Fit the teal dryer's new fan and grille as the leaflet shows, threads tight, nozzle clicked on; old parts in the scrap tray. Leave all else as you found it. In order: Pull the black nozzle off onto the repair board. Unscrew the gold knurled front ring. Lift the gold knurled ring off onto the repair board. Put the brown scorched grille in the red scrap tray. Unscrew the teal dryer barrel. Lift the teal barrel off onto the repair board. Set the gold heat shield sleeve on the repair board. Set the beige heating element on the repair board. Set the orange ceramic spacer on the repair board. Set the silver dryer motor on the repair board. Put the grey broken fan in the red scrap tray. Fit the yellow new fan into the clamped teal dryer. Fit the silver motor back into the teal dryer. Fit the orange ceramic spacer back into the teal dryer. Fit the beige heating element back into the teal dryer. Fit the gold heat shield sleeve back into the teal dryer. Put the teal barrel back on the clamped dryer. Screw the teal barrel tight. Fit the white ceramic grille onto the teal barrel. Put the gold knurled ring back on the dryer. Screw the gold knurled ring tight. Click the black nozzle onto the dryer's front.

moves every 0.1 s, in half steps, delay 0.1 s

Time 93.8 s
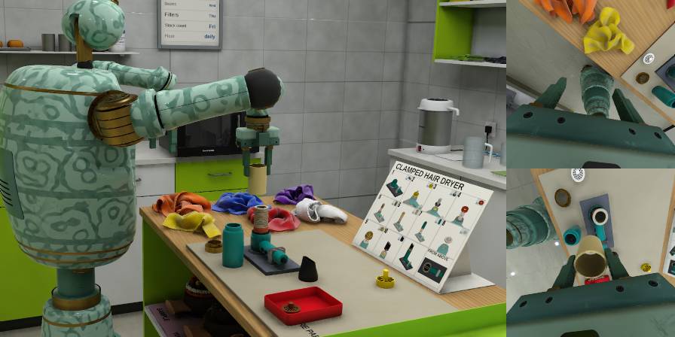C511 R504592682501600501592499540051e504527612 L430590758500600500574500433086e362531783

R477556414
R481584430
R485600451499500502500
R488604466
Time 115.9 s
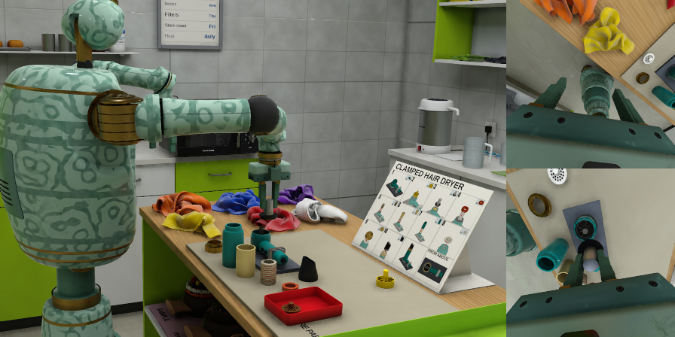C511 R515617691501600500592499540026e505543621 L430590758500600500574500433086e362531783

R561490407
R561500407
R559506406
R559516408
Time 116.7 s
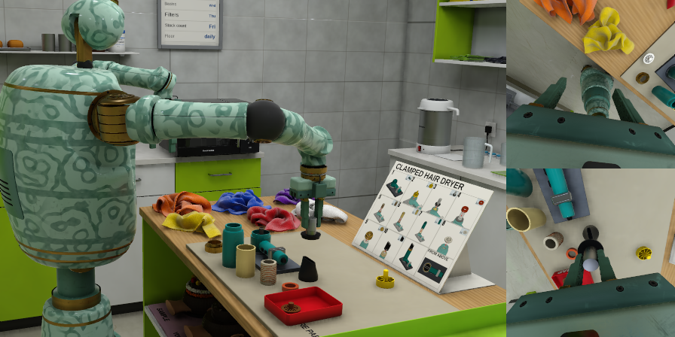C511 R542621651500600500592500540026e506544591 L430590758500600500574500433086e362531783

R540580438
R527586458
R516586478
R507566492
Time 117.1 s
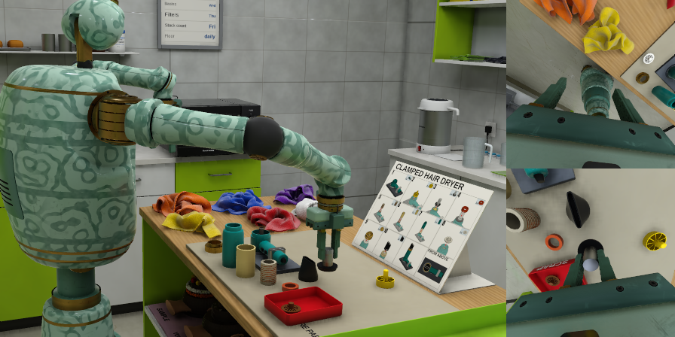C511 R551637638500600500592500540026e505553589 L430590758500600501574500433086e362531783

R501542498
R497522501
R497514501
hold
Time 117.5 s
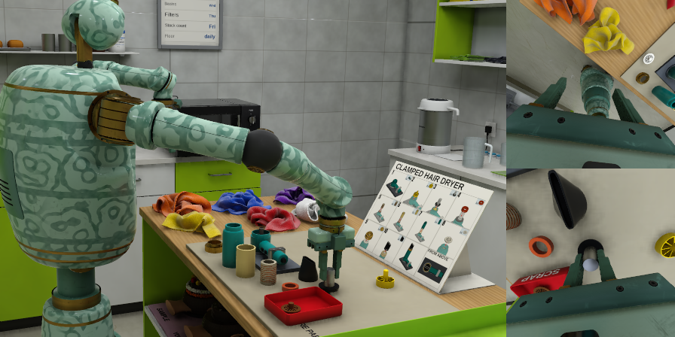C511 R552648637501600500592500540026e505559592 L430590758500600501574500433086e362531783

hold
hold
R499502502500500500514
R499500502
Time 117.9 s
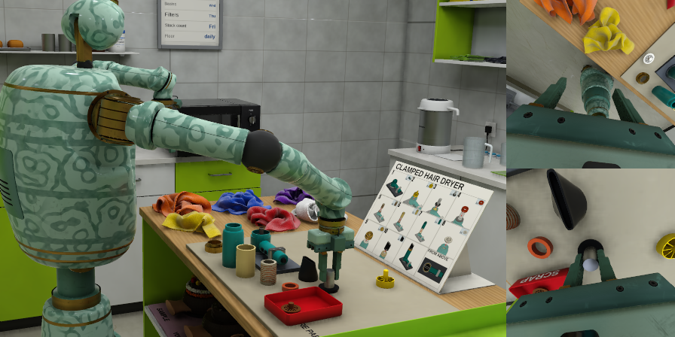C511 R552649637501600500592500540031e505559592 L430590758500600501574500433086e362531783

hold
hold
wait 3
R498462499
R497428503
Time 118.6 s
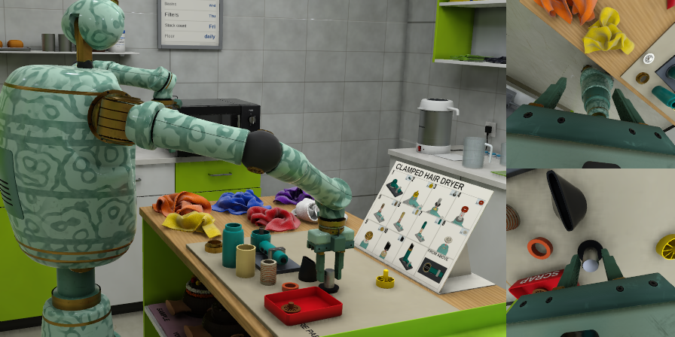C511 R552649637501600500592499540040e505560593 L430590758500600501574500433086e362531783

R485412518
R473412537499500502497
R459424560
R448442579
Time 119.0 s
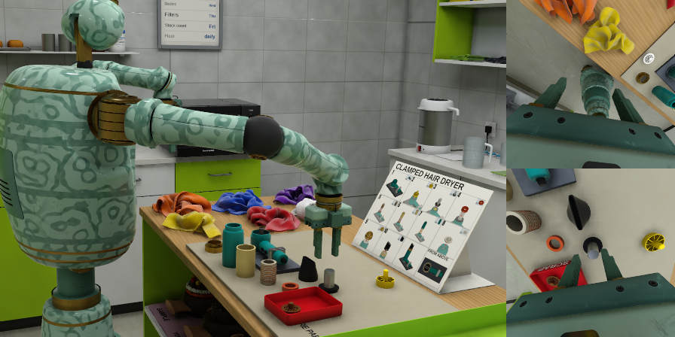C511 R549632641501600500592499540037e505550589 L430590757500600501574500433086e362531783

R440460589e507472542
R439472591500500500496
R439480593
R437488593
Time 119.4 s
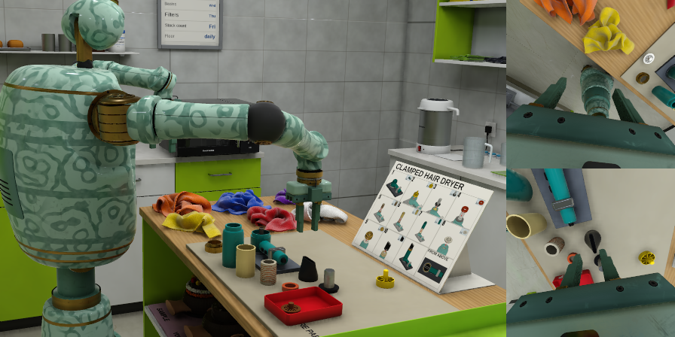C511 R537622659501600500592500540033e506544597 L430590758500600501574500433086e362531783

R437494593
R436500594
R436508594
R437514593
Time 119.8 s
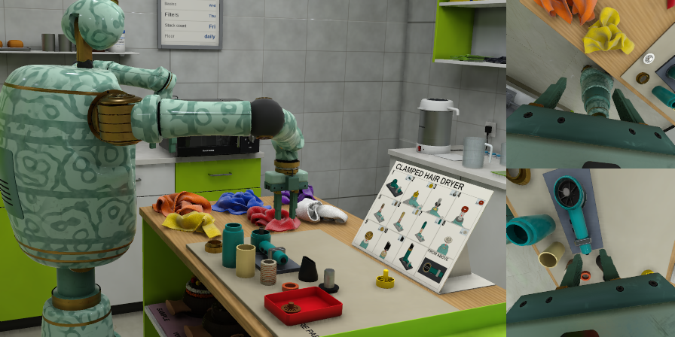C511 R523621679500600499592500540033e506544612 L430590758500600501574500433086e362531783

R444524583
R453532569
R471530543
R487524519
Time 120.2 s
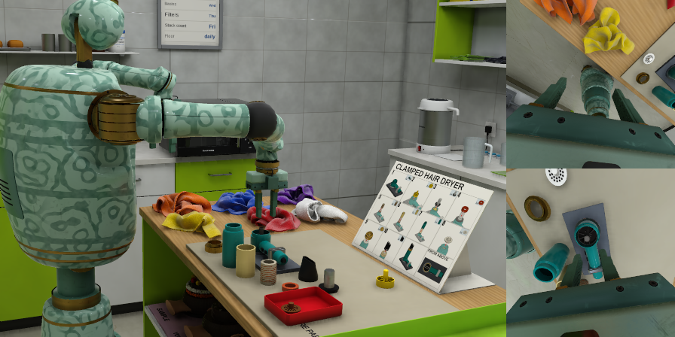C511 R510626697500600499592501540033e503548629 L430590758500600501574500433086e362531783

R496516507
R497510501
hold
hold
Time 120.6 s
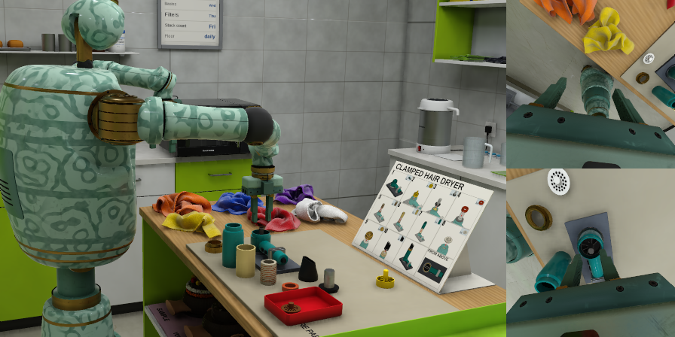C511 R508630700500600500592500540033e502551632 L430590758500600501574500433086e362531783

hold
hold
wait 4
R499516497
R499532497
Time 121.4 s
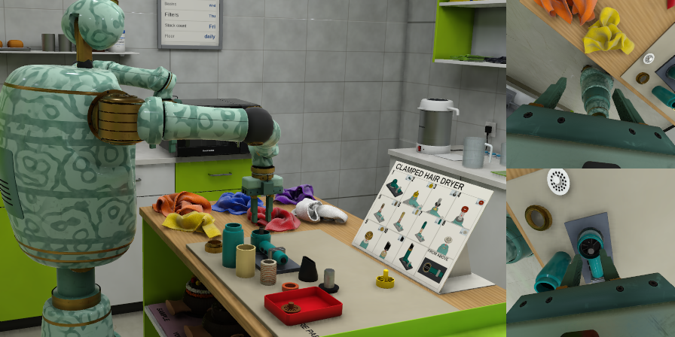C511 R508630700500600500592500540033e502551632 L430590758500600501574500433086e362531783

R498534499
R498526499
R498514499
hold
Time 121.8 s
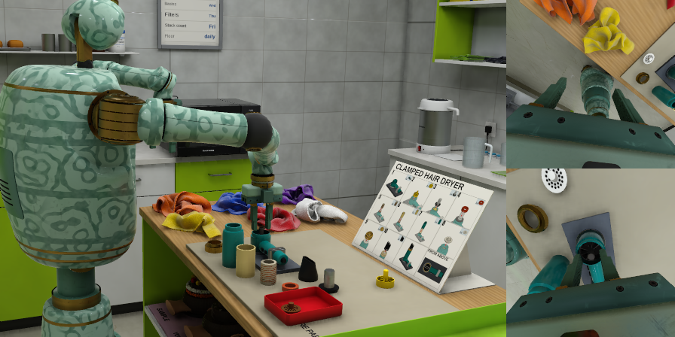C511 R508637700500600500592500540033e501555632 L430590758500600501574500433086e362531783

hold
R500498500500500500474
hold
hold
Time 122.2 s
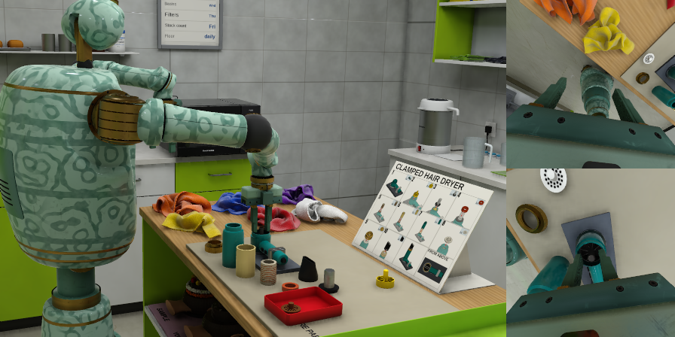C511 R508637700500600500592500540015e501555633 L430590758500600501574500433086e362531783

hold
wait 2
R498458499
R500420494
R507420473
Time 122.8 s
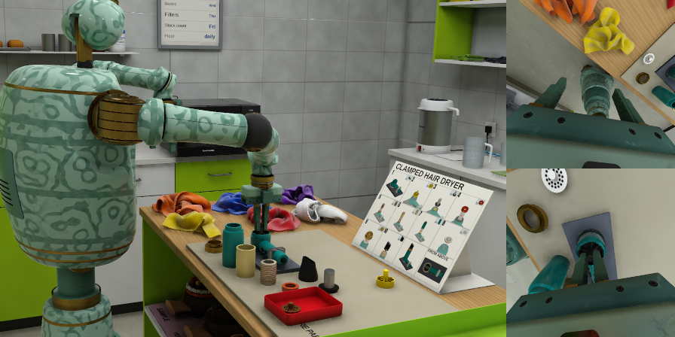C511 R508634700500600500592500540011e501553632 L430590758500600500574500433086e362531783

R516438448
R526456422
R532470405
R535480396
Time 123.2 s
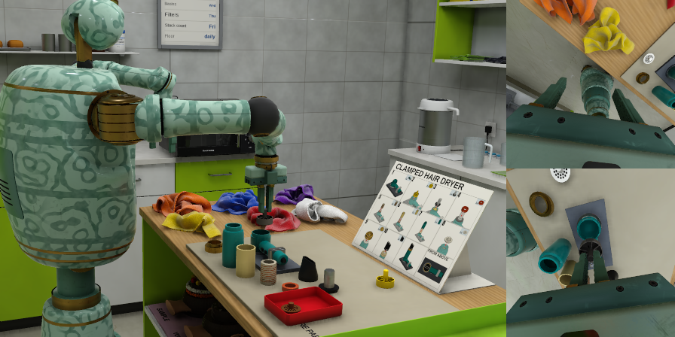C511 R512620690500600500592500540011e505544620 L430590758500600500574500433086e362531783

R534486395499500502500
R534490393
R534496393
R534500395500500500500
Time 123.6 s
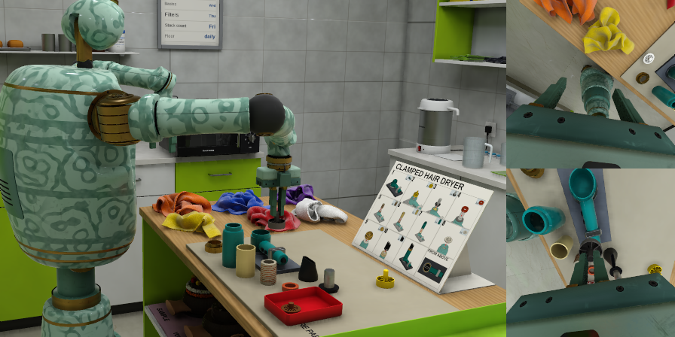C511 R520616668500600501592500540011e506540599 L430590758500600500574500433086e362531783

R535502396
R536504394
R534508395
R533514397
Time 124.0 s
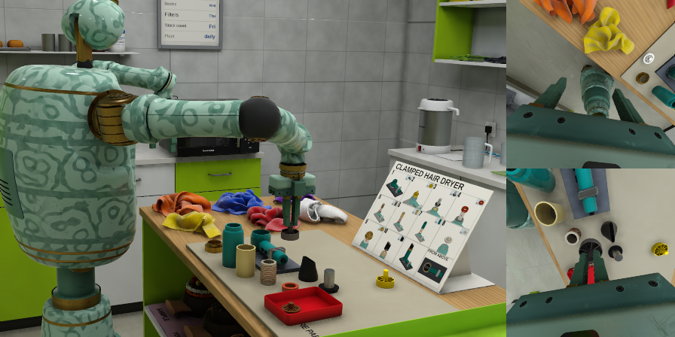C511 R528617645500600501592500540011e502540579 L430590758500600500574500433086e362531783

R535518398
R535522398
R532530401
R526540416
